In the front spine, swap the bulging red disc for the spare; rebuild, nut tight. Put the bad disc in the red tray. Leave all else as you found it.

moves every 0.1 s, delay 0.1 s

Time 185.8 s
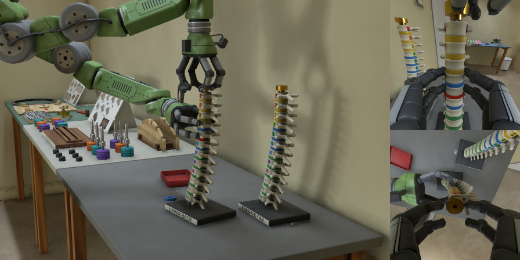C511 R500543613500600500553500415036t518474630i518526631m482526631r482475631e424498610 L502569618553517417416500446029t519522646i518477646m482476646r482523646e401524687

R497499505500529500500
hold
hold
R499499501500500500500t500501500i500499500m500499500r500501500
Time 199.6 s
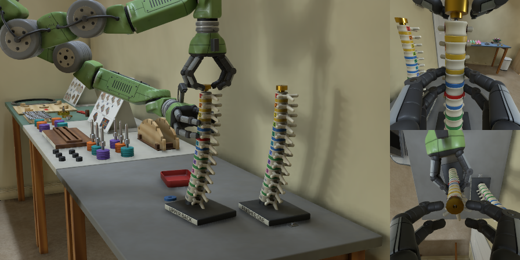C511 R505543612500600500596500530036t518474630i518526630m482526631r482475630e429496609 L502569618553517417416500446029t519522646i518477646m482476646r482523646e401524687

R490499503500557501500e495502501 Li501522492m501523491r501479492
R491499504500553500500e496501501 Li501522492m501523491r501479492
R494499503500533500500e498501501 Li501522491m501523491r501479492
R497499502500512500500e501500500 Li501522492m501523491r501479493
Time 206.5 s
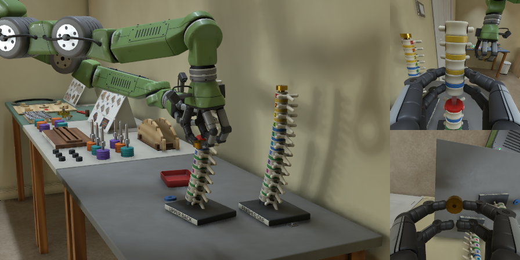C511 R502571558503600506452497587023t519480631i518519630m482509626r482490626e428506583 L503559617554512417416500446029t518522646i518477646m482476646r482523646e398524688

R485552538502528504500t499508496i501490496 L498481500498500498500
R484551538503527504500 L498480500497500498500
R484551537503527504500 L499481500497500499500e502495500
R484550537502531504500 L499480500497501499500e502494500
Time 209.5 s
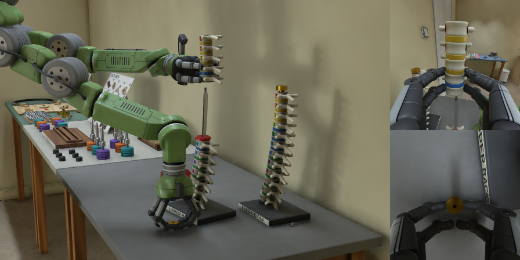C511 R483630591500600501594500534025t518479631i518520631m482509626r482490626e415531601 L505531618554505416416500446029t518522646i518477646m482476646r482523646e396518689

R499482501500501499500t500497499i500502499m500504500r500496500 L516497518501500501500
R502467501504507498500t500493500i500508500m500512502r500488502 L518496520501500500500
R504453501509514498500t500491501i500510501m500516503r500484503 L517496519502500500500i499521492m499522491r499479492
R507444501514521497500i500507500m500515503r500486503 L515496517i499521492m499522491r499479492e517492506
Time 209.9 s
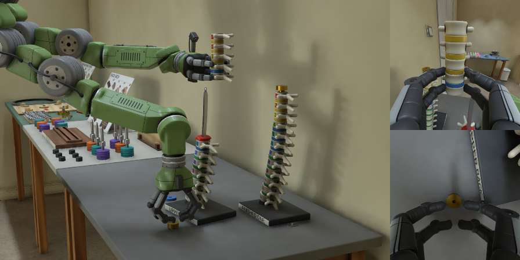C511 R484622591501600503595498530032t518476630i518524630m482514627r482485627e412530600 L513531625554507416416500446029t519522646i518477646m482476646r482523646e403513692

R507441502517527495500t501497500i500503500r500491502e497488494 L512496514501500501500e515494505
R503444506520531494500m500505501e494496495 L509497511e513492504
R498449511523533494500t500501499m500502501 L507497509
R495455516525534493500 L504497507501499500500
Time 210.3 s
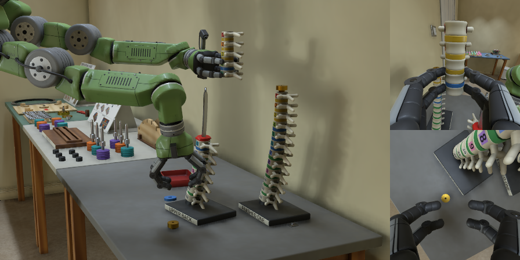C511 R487599593513596524599489491045t519469631i518530631m482529630r482471630e405525597 L519530631553509416415500447029t519522646i518477646m482477645r482523646e409510694

R496462521526534494500 L501497505
R504462526526534495500 L499499503
R515460529526532495500
R524461530523528496500e488500508
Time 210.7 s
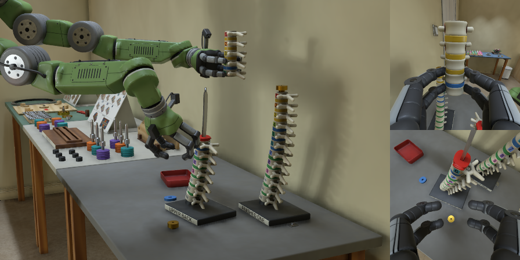C511 R487580602539581544580494440044t518470630i518530631m482530630r482471630e390524599 L521529633554510416416500446029t519522646i518477646m482477645r482523646e411508695

R527466528520523496500e496508506 Le501499500
R526479525518516494500
R523494521516510491500
R519507516511505490500
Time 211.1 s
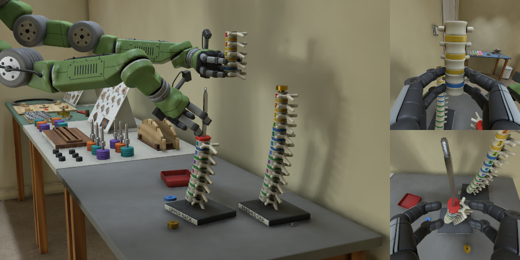C511 R499567614559564549555512417044t518470630i518530631m482530630r482471630e386526602 L521530634554510416416500446029t519522646i518477646m482477645r482523646e411508695

R513515513507502491500
R508514508504500494500
R503511504
R500506502
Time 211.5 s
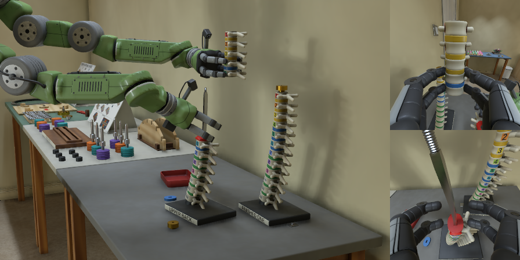C511 R506571620568550554553517417044t518470630i518530631m482530631r482471630e388530603 L521530633554510416416500446029t519522646i518477646m482477645r482523646e411508695

hold
hold
hold
hold
hold
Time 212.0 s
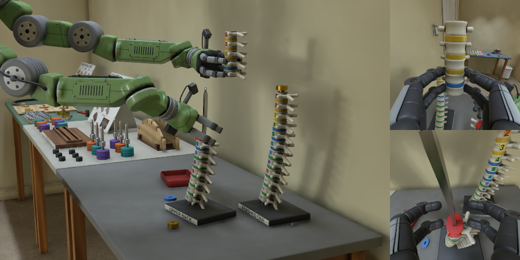C511 R506573620568550554553517417044t518470630i518530631m482530631r482471630e388531603 L521530633554510416416500446029t519522646i518477646m482477645r482523646e411508695

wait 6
R499499501t500505500i500496500m500496500r500503501
R499499501500500499500t500510500i500490500m500491500r500509501
Rt500512500i500488500m500488500r500512500
Rt500509500i500488500m500489500r500511500
Rt500506500i500495500m500495500r500500499
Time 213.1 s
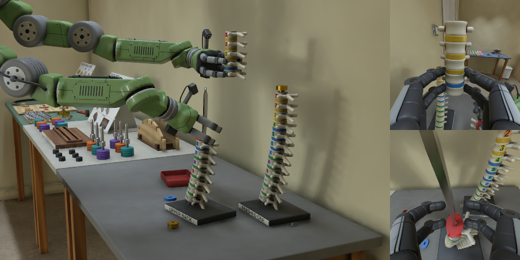C511 R507573620568549554554516417027t518479631i518523631m482522631r482477631e388531603 L521530633554510416416500446029t519522646i518477646m482477645r482523646e411508695

R499499501t500496500i500500499m500498499r500502498
Rt500494499i500498498m500495497r500506497
Rt500496498i500494496m500491495r500511495
Rt500502497i500491495m500488494r500514494
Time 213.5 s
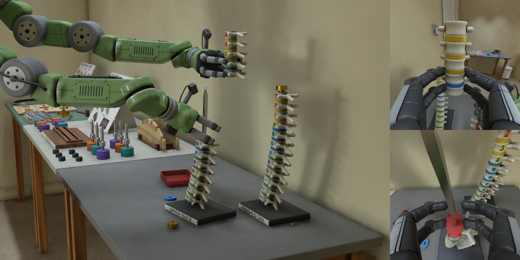C511 R507573620569549554553516417022t518480630i518518630m482521631r482477631e388531603 L521530633554510416416500446029t519522646i518477646m482477645r482523646e411508695

R498497500i500493497
R499490500499500499500i500497499m500489495
R500482499498500499500r500512495
R500474498497500498500
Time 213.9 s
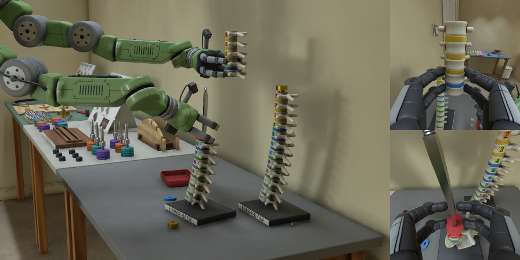C511 R507571620569549554553516417012t518482628i518509626m482520630r482478630e388531603 L521530633554510416416500446029t519522646i518477646m482477645r482523646e411508695

R500470497496500498500
R500468498495500498500
R500466499495500497500t500500501
R499467499496500497500
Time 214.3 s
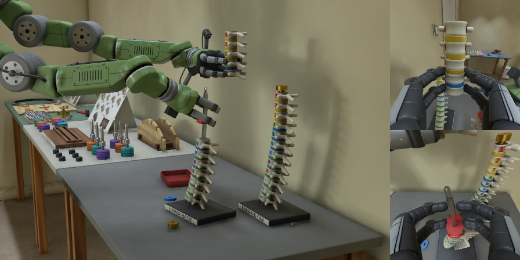C511 R508559619570550551554509416011t518482627i518509626m482520630r482478631e387528603 L521530633554510416416500446029t519522646i518477646m482477645r482523646e411508695

R499466499496500497500
R499467500496500498500e503498500 Le502498500
R498466501496500498500e504498500
R498467501496500498500e505499500 Le502497500
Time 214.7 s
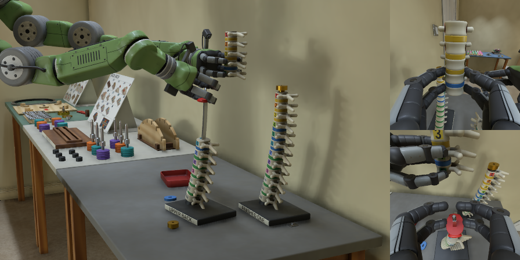C511 R508545618573550547554502416012t518482628i518509626m482520630r482478631e387525603 L521530633554510416416500446029t519522646i518477646m482477645r482523646e411508695

R496469502496499498500e505499499 Li499521492m499522492r499478492e502496500
R486482502497494502500
R476497504498490507500
R470513511499487511500
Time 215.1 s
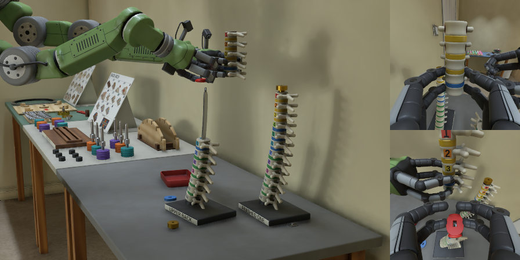C511 R505533619571552547557497418011t518482628i518509626m482520630r482478631e388524603 L521530633554510416416500446029t519522646i518477646m482477645r482523646e411507695

R469525520499486513500
R476535533499489511500e501497501 Le502503500
R486540545500493508500
R491543551500495505500
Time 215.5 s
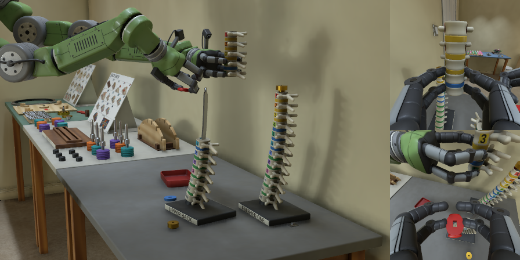C511 R494543627553563557570506429011t518482628i518509626m482520630r482478631e386522604 L521529633554510416416500446029t519522646i518477646m482477645r482523646e411508695

R493544551500497504500
R495543550
R496543550499500501500
R497543551499501500500
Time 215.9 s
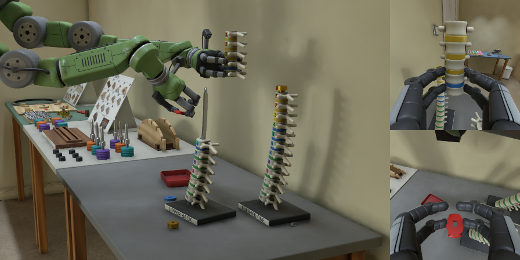C511 R491563649546567559573510432011t518482628i518509626m482520630r482478631e385527608 L521530634554510416416500446029t519522646i518477646m482477645r482523646e411508695

R498542552
R498543552499502499500
R498542551499503499500
R497541552498503499500
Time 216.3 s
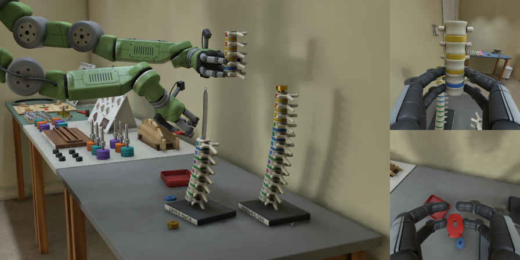C511 R490582671546568557572509431011t518482628i518509626m482520630r482478631e387532613 L521530633554510416416500446029t519522646i518477646m482477645r482523646e411508695

R495540552496504500500
R493539553493505501500
R491537552492505502500
R492534542493504502500
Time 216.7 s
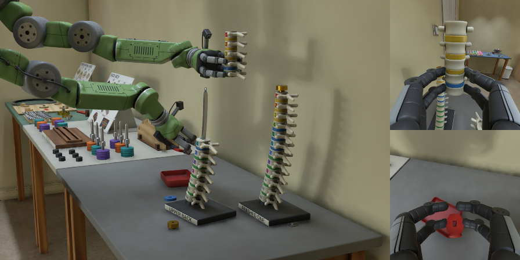C511 R488600693549572550568505426011t518482628i518509626m482520630r482478631e394534624 L521530633554510416416500446029t519522646i518477646m482477645r482523646e411508695

R494532530495503501500
R496524516497502500500
R497515505
R498508500
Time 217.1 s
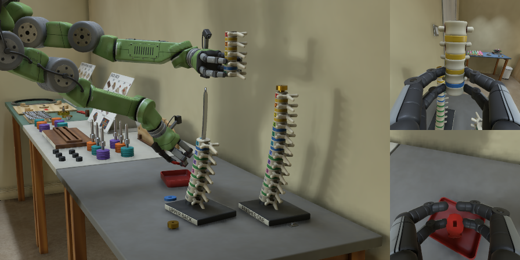C511 R486614707550576541564500423011t518482628i518509626m482520630r482478631e401533636 L521530634554510416416500446029t519522646i518477646m482477645r482523646e411508695

hold
hold
hold
hold
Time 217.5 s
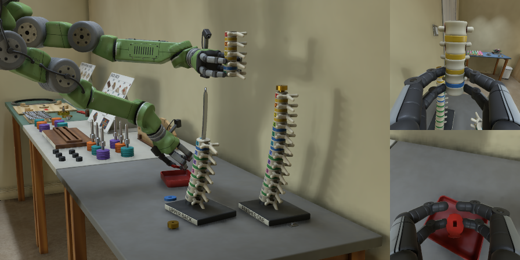C511 R486616707550576541564500423011t518482628i518509626m482520630r482478631e401533637 L521530634554510416416500446029t519522646i518477646m482477645r482523646e411508695

hold
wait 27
R499500499500506500500
R499502498500514501500
R499503497500522501500
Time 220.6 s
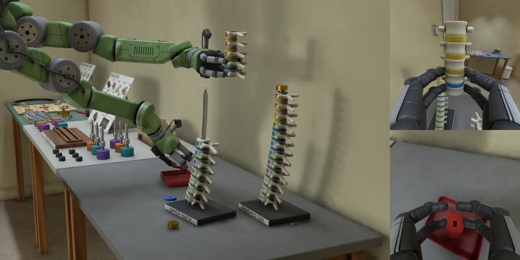C511 R486617707551576539561500421011t518482628i518509626m482520630r482478631e401533637 L521530634554510416416500446029t519522646i518477646m482477645r482523646e411508695

R500505497500526500500
R500511497500521499500
R500516498500513499500
R499515499500506500500
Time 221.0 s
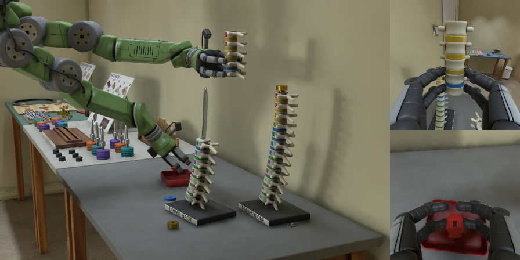C511 R487620705561577521533500406011t518482628i518509626m482520630r482478631e401534644 L521530634554510416416500446029t519522646i518477646m482477645r482523646e411508695

R499511500
R498506499
hold
hold
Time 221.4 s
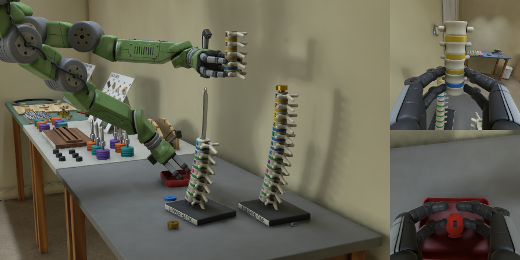C511 R487625705562577518528500404011t518482628i518509626m482520630r482478631e404534647 L521530634554510416416500446029t519522646i518477646m482477645r482523646e411508695

hold
hold
hold
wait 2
R498498498
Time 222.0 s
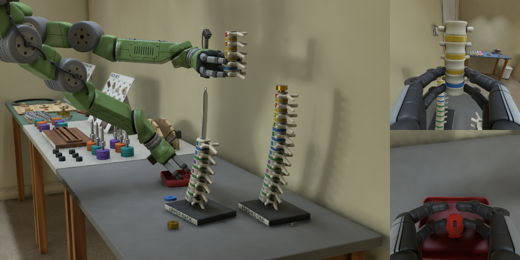C511 R487625705562577518528500404011t518482628i518509626m482520630r482478631e404534647 L521530634554510416416500446029t519522646i518477646m482477645r482523646e411508695

Lt500485495m500521493
R499499499
hold
hold
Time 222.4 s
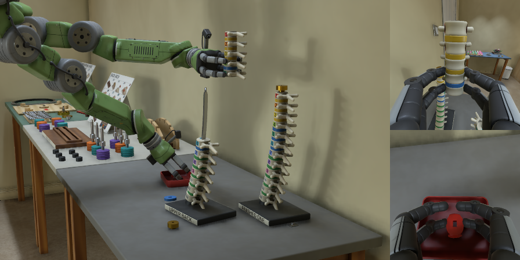C511 R487625705562577518528500404011t518482628i518509626m482520630r482478631e403534647 L521530634554510416416500446029t519522646i518477646m482476646r482523646e411508695

hold
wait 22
Rt500498500i500503501m500492496r500509496
Rt500494501i500510503m500499498r500502498
R498497500t500490503i500517504m500507500r500494500
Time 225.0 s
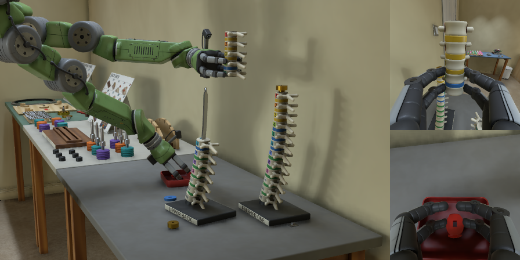C511 R487625705562577518528500404012t518482628i518510626m482520630r482478631e404534647 L521530634554510416416500446029t519522646i518477646m482476646r482523646e411508695

R498491499t500491502i500517503m500508500r500493500
R499482498i500511502m500508501r500492500
R500471492501502500500m500504500r500496500
R500465484503504499500
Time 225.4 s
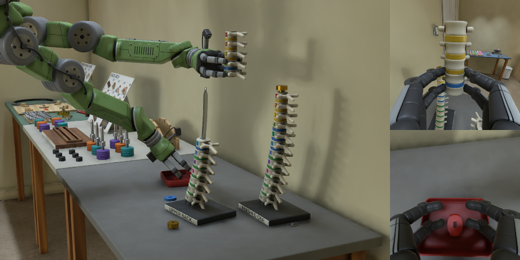C511 R487622705562577518528500404040t518471631i518527630m482528630r482472630e402534645 L521530634554510416416500446029t519522646i518477646m482476646r482523646e411508695

R499471473504505497500
R497482464504506494500
R493501455503507490500
R490516447502507487500
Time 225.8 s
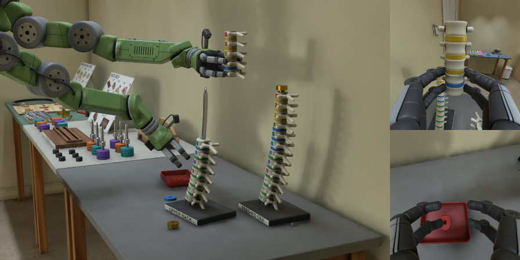C511 R487610694566573518521505402042t518471631i518528631m482529630r482471630e393537633 L521530634554510416416500446029t519522646i518477646m482476646r482523646e411508695

R488520443501504485500
R488516443501501485500
R490511450500497488500
R492507458499495490500
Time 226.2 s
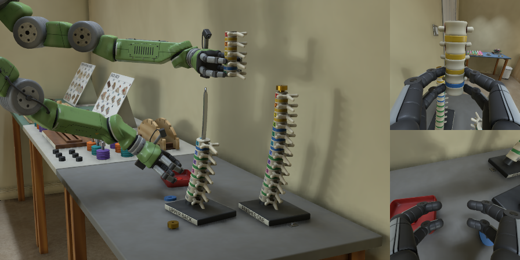C511 R483616670579559515516504401042t518471631i518528631m482529630r482471630e379547617 L521530634554510416416500446029t519522646i518477646m482476646r482523646e411508695

R494503471498496493500
R496501483498497496500
R498500493
R498500497500500499500
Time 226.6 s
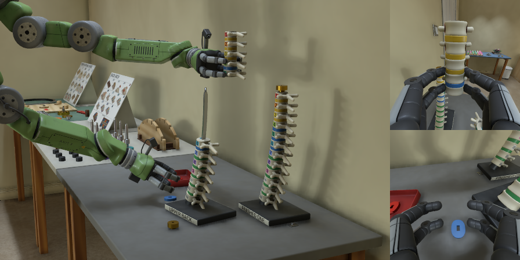C511 R481618657584551520523500403042t518471631i518528631m482529630r482471630e370549610 L521530633554510416416500446029t519522646i518477646m482476646r482523646e411508695

hold
hold
hold
hold
R500499501
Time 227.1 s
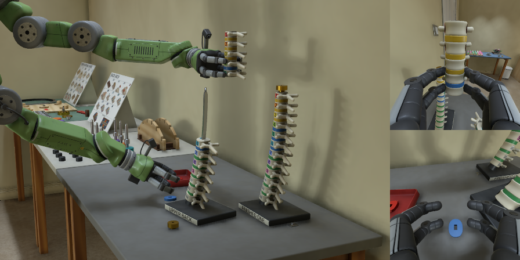C511 R481618656584550520523500403042t518471631i518528631m482529630r482471630e370550609 L521530633554510416416500446029t519522646i518477646m482476646r482523646e411508695

R500500502
hold
hold
hold
R499504499
